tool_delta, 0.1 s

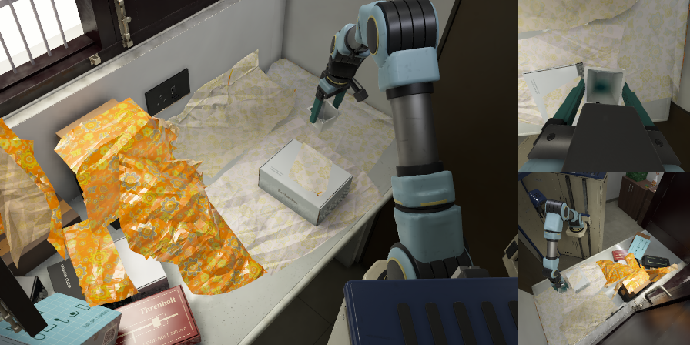R 212 961 1012, -9 99 12, 82 1 57, 64. Camera 1123, 3 77 64, 100 -4 0

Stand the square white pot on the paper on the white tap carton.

R467457493500499500498
